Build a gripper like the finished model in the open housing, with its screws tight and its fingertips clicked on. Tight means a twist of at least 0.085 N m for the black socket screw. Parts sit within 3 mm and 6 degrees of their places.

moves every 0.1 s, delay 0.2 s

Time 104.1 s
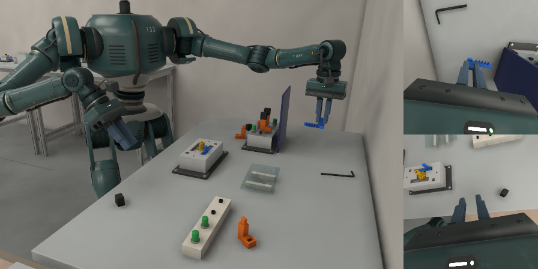C520 R452581451562576481472499404024e348561473 L591577494500600500410500543011e550537554

L469500472500482500500
L466499475499482500500
L463500479499482500500
L461500484500481500500e491513492
L460500489500481500500
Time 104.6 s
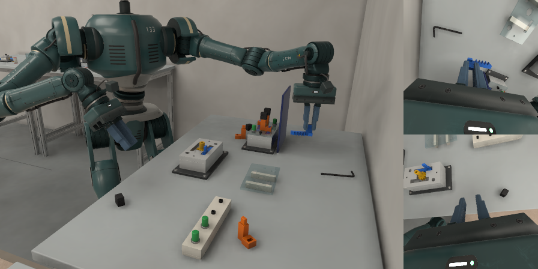C520 R452581451562576481472500404024e348561473 L577577480500600500401500514011e545538546

L459500494500481500500e497511500
L458500498500482501500e501505505
L458500503500482501500e504502508
L459500507500481501500e506500509
L459501511500481501500e507499510
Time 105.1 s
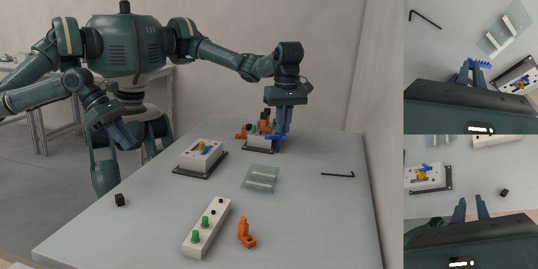C520 R452581451562576481472500404024e348561473 L555577474501600500402501479011e543544545

L460500513500482501500e507497509
L460500515500482501500e507494508
L461500516500481501500e506492506
L461500516500481501500e505490504
L461500516500481501500e504488502
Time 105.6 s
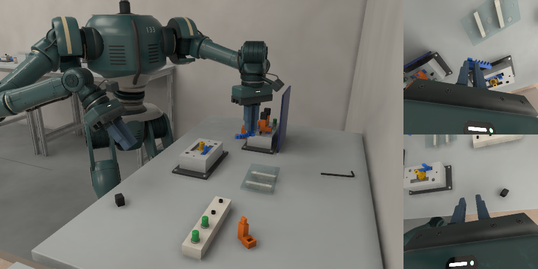C520 R452581451562576481472500404024e348561473 L533577479501600499415501448011e546543550

L461501516500482501500e502490499
L461502516500482501500e501491498
L462506515501481501500e498494494
L463510514501481501500e496501493
L469516512500483501500
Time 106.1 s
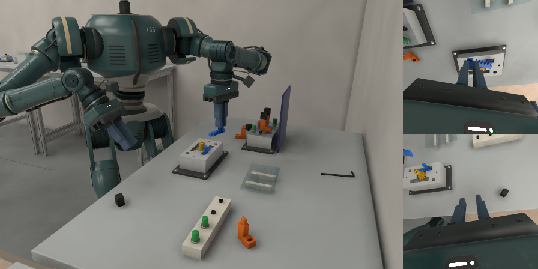C520 R452581451562576481472500404024e348561473 L510578488501600499441500420011e548537550

L478519509500486500500
L488519505500490500500
L495516502500493501500
L499509501
L500503500500499500500
